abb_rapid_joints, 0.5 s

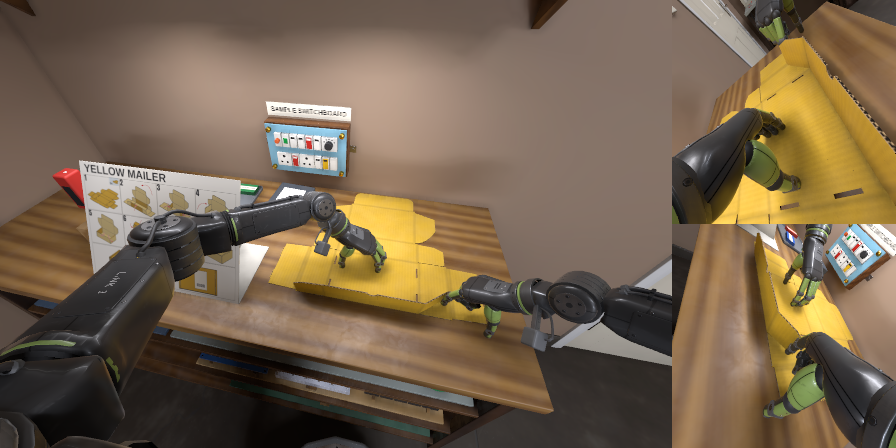R joints 84 63 -111 108 89 -29 -14, 438 -213 32, 0 2 -100, 57 82 2, 60, tips 15 -4 125, 16 98 125, 6 44 74, -10 40 66, -21 39 59. L joints 70 25 -86 68 102 -51 -50, 541 41 16, 2 0 -100, -14 99 0, 79, tips 11 -2 124, 21 -96 125, 4 -95 124, -12 -97 122, -28 -97 106. Torso joints 455. Base. Head 12 43. Camera 101 14 588, 71 15 -69, 20 -98 0
T_ROB_R: MoveAbsJ [84.1,63.0,-111.1,108.1,88.5,-28.8,-14.2], vmax, fine, tool0;
T_ROB_R: g_MoveTo 60.1;
T_ROB_R: Set_thumb [14.7,-4.3,124.6];
T_ROB_R: Set_index [15.7,97.9,125.3];
T_ROB_R: Set_middle [6.2,43.5,74.3];
T_ROB_R: Set_ring [-9.9,40.3,65.6];
T_ROB_R: Set_little [-20.9,39.4,59.2];
T_ROB_L: MoveAbsJ [69.9,24.6,-86.0,67.8,102.3,-51.3,-50.4], vmax, fine, tool0;
T_ROB_L: g_MoveTo 78.6;
T_ROB_L: Set_thumb [10.9,-1.7,124.5];
T_ROB_L: Set_index [21.1,-96.0,125.5];
T_ROB_L: Set_middle [3.7,-94.8,124.3];
T_ROB_L: Set_ring [-12.5,-96.7,121.6];
T_ROB_L: Set_little [-28.0,-96.9,106.2];
Set_torso [454.6];
Set_base [0.0,0.0,0.0];
Set_head [11.6,43.5];

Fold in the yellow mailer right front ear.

T_ROB_R: MoveAbsJ [86.9,52.9,-111.6,107.0,79.8,-29.8,1.9], vmax, fine, tool0;
T_ROB_R: g_MoveTo 59.4;
T_ROB_R: Set_thumb [14.8,-4.4,124.6];
T_ROB_R: Set_index [14.6,99.2,125.6];
T_ROB_R: Set_middle [6.4,43.5,74.5];
T_ROB_R: Set_ring [-10.0,40.3,65.4];
T_ROB_R: Set_little [-20.6,39.5,59.1];
T_ROB_L: MoveAbsJ [68.7,24.7,-86.2,67.1,102.6,-51.3,-51.5], vmax, fine, tool0;
T_ROB_L: g_MoveTo 82.3;
T_ROB_L: Set_thumb [15.0,1.9,124.5];
T_ROB_L: Set_index [20.6,-95.3,125.4];
T_ROB_L: Set_middle [4.3,-95.6,125.2];
T_ROB_L: Set_ring [-12.5,-96.8,121.7];
T_ROB_L: Set_little [-28.1,-97.4,106.0];
Set_torso [453.2];
